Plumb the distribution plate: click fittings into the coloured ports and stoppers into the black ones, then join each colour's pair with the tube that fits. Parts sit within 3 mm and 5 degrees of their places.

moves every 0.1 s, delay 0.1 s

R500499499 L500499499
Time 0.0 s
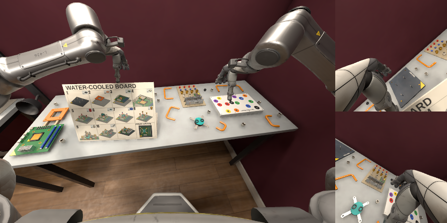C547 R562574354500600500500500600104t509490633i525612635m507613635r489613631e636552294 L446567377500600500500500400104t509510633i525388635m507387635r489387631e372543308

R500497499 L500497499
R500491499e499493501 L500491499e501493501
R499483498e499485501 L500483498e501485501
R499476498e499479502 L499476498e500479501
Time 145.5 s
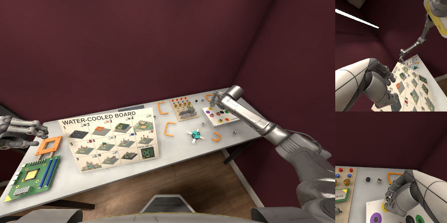C547 R585644403476597509534500594010t516535634i526563636m507559634r489547560e621599291 L387586300544587523428549451029t515472634i526427635m507426635r489456571e354576196

Rt501513496
Rt501513496
Rt501513496
Rt501513496
R500499499t501513496
R499499499t501513496
Rt501513496
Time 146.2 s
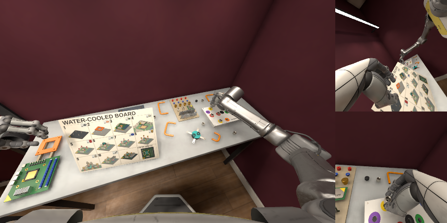C547 R585645403476597509534500594010t516535634i526563636m507559634r489547560e621599291 L387586300544587523428549451029t515472634i526427635m507426635r489456571e354576196

Rt501513497
Rt501513497
Rt501513496
R502502499501500500500t501513496
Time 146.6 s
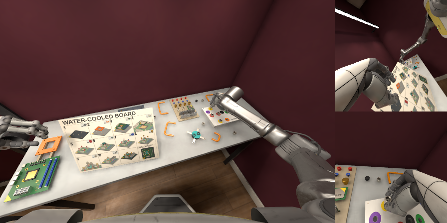C547 R585645403476597509534500594010t516534635i526563636m507559634r489547560e621599291 L387586300544587523428549451029t515472634i526427635m507426635r489456571e354576196

R504506499503500499500t501513496
R504509499504500498500t501513496
R503510499t501513496
R502509499t501513496
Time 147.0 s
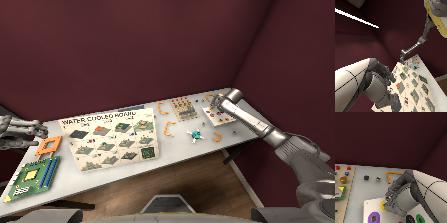C547 R586648403478597512534496594010t516535634i526563636m507559634r489547560e621602289 L387586300544587523428549451029t515472634i526427635m507426635r489456571e354576196

R501507499t501513496
R500505499t501513496
R500504499t501513496
R501504499t501513496
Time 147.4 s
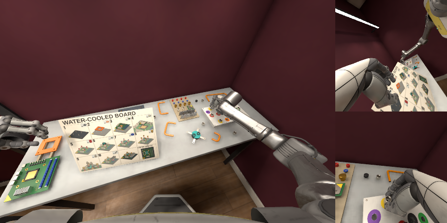C547 R586651403478597513534496594010t516535634i526563636m507559634r489547560e620603289 L387586300544587523428549451029t515472634i526427635m507426635r489456571e354576196

R501503499t501513496
Rt501513496
Rt501513496
Rt501513496
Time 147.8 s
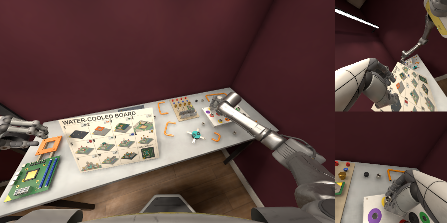C547 R586652403478597513534496594010t516534634i526562636m507559634r489547560e620604289 L387586300544587523428549451029t515472634i526427635m507426635r489456571e354576196

Rt501513496
Rt501513496
R501500499500499500500t500506498i499495498m500499499
R501500499500496500500t500500501i500499500m500500501
R501499499500496500500t500499500i500501500m500501500
hold
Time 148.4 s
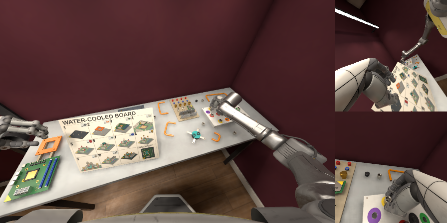C547 R586652403478597512531496595012t516533635i526563636m507559635r489547560e620603289 L387586300544587523428549451029t515472634i526427635m507426635r489456571e354576196

Rt500500499i500501500m500502500
Rt500499500i500501500m500502500
R500498500t499495500i500505500m500506500
R500497499t499493500i499509500m500512501r500498505
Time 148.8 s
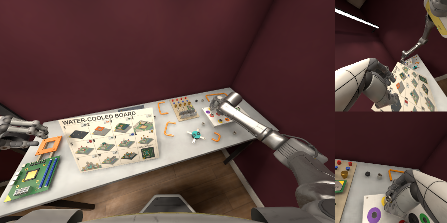C547 R586652403478597511530496595015t515532634i526565636m507562634r489547560e620603289 L387586300544587523428549451029t515472634i526427635m507426635r489456571e354576196

R500495499498500497500t499495500
R499493500495502491500t500499500r500499506e496490514
R498491501493503486500t500502500i500501499r500499505
R498491501492503485500r500499505
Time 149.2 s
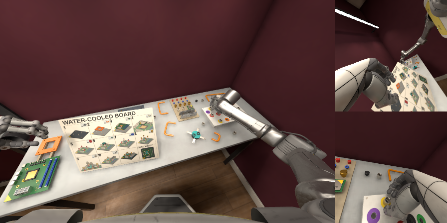C547 R586650403487599507532497595030t515527634i525574636m507573635r489545567e620601292 L387586300544587523428549451029t515472634i526427635m507426635r489456571e354576196

R495492497492502489500r500499503
R492493489491501496500r500499502
R492495486493500500500
R496499489497500501500
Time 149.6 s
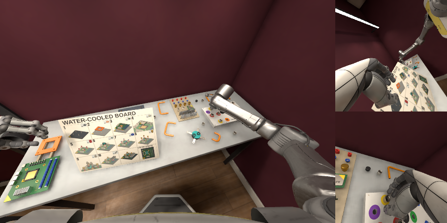C547 R584647400499600495534505594029t515528634i525573635m507573635r489543571e617597298 L387586300544587523428549451029t515472634i526427635m507426635r489456571e355576196

R499503494499500501500
R500507497
R500510499
R500514499
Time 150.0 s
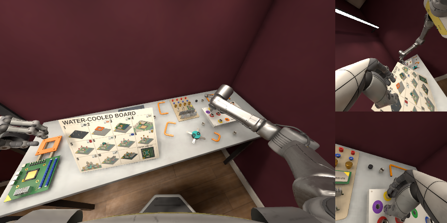C547 R583648399498600494534506594028t515528634i525573635m507572635r489543571e617597298 L387586300544587523428549451029t515472634i526427635m507426635r489456571e354576196

R501516498
Ri501502502m501503502
Ri501503502m501504502
Rm501505502
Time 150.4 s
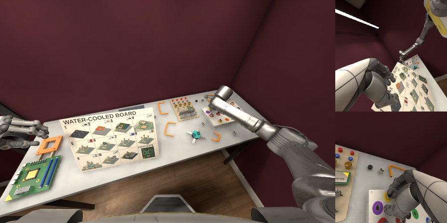C547 R584649400498600496534504594026t515528634i525570634m507570634r489543571e616599299 L387586301544587523428549451029t515472634i526427635m507426635r489456571e355576197

R500515496i501505502m500506502
R499509496
R498499496i502506503m500507503
R492488496497497501500t500498500i502507502m500508502
R481477496499491501500
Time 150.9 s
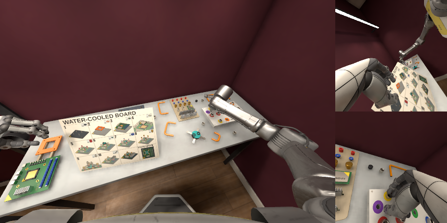C547 R581647398498600494533507594032t515528634i527576637m507577637r489543571e616597298 L387586300544587523428549451029t515472634i526427635m507426635r489456571e354576196

R470475495500486500500i500500499m500499499e501488507
R462486493500483500500i499497499m500496499e496493508
R458496493500482501500e492499508
R457500494501482501500e490502508
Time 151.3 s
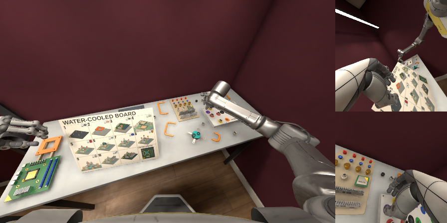C547 R569641397499600494514506599033t515527634i526576636m507576636r489543571e617595301 L387586300544587523428549451029t515472634i526427635m507426635r489456571e355576196

R457499494501483501500e489501509
R457499493501483501500
R458499493501482501500
R458499493501482501500
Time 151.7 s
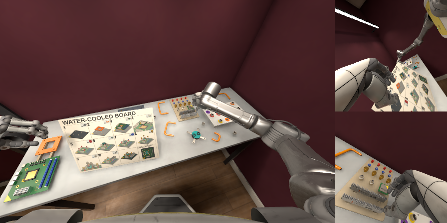C547 R549641394500600495487505599032t515526634i526575636m507575636r489543571e612595304 L387586300544587523428549451029t515472634i526427635m507426635r489456571e354576196

R458499493500483501500
R457500494500482501500
R457499494501482501500
R458499493501483501500
